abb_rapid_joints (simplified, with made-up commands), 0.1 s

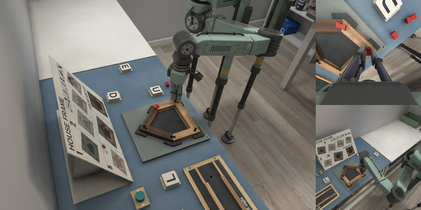R joints -109 97 78 120 -103 -97 35, 497 307 67, 0 0 -100, -74 -68 0, 13. Torso joints 590. Base. Camera 895 918 755, -32 -62 -72, -91 42 4
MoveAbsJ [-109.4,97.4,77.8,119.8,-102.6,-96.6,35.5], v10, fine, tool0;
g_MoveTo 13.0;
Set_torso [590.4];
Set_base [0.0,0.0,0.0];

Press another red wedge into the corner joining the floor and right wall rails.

MoveAbsJ [-109.4,96.7,78.6,120.2,-101.5,-96.2,35.4], v60, fine, tool0;
g_MoveTo 0.3;
Set_base [0.1,0.0,0.0];
